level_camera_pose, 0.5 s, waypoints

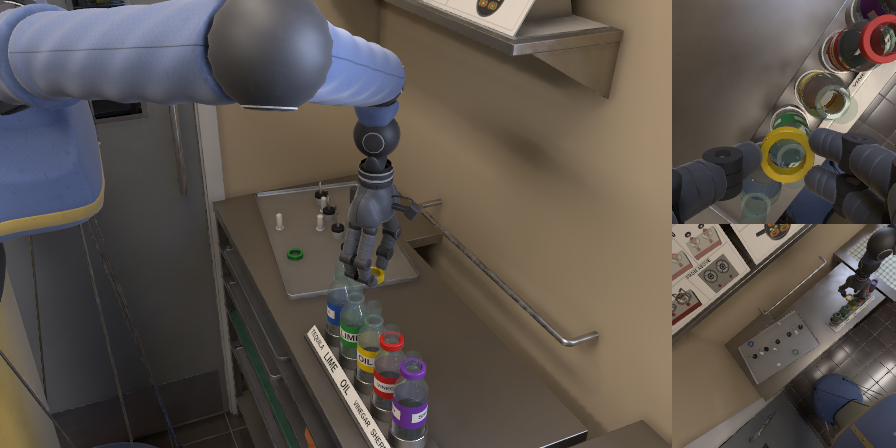R 66 679 1010, 0 100 1, -59 1 -81, 32, tips 0 -28 177, 15 27 178, -15 27 178. Base. Camera 919, 0 50 86, 100 0 0
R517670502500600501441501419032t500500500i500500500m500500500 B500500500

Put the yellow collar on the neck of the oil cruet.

R517672488500600500440500420017t500510497i500492498m500492498
